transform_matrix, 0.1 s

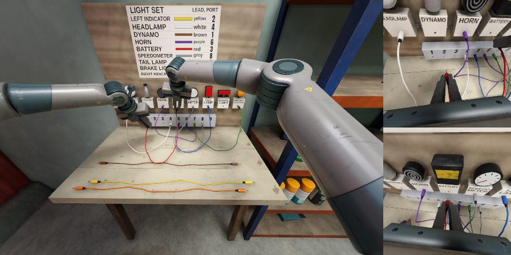R 818 77 176, 57 10 -82, -2 -99 -14, 11. L 750 233 105, 56 -15 -81, -1 -98 17, 10. Base. Camera 147 1 448, 86 -1 -51, -1 -100 0
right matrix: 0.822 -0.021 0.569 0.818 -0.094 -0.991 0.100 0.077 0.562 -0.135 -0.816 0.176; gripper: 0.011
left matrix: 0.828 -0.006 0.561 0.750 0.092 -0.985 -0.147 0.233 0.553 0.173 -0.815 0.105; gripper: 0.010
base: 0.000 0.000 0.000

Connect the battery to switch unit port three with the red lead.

right matrix: 0.819 -0.016 0.573 0.821 -0.092 -0.990 0.103 0.077 0.566 -0.138 -0.813 0.176; gripper: 0.000
left matrix: 0.823 -0.009 0.568 0.793 0.092 -0.985 -0.148 0.222 0.560 0.173 -0.810 0.079; gripper: 0.000
